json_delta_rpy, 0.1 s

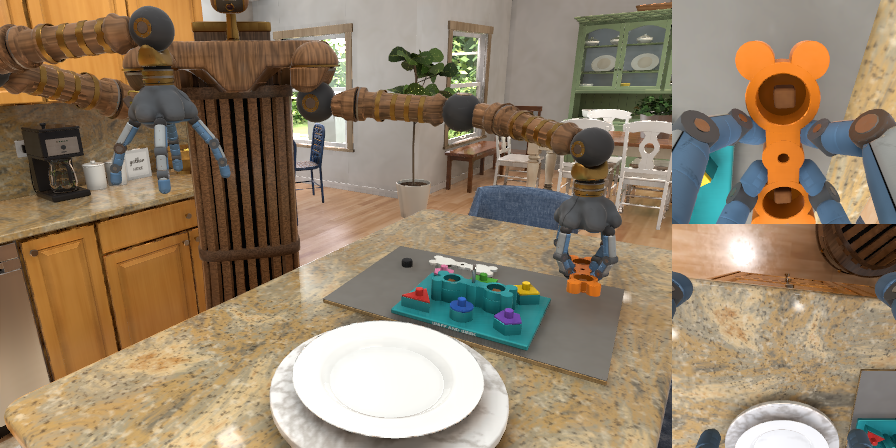R 569 -146 352, 0 0 -100, 0 100 0, 195, tips 0 -110 179, 109 0 179, 0 109 179, -109 0 179. L 739 743 100, 4 5 -100, -15 99 4, 38, tips 0 29 178, 30 -1 178, 2 -29 178, -27 1 178. Base. Camera 1589 2 543, -93 18 -31, 20 98 -3

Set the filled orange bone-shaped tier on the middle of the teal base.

{"left": {"position": {"x": -2.0, "y": -11.2, "z": 6.7}, "rotation": {"roll": -0.4, "pitch": -0.1, "yaw": 4.0}, "grip": 0.12, "thumb": {"thumb_x": 0.0, "thumb_y": -1.0, "thumb_z": -0.1}}}
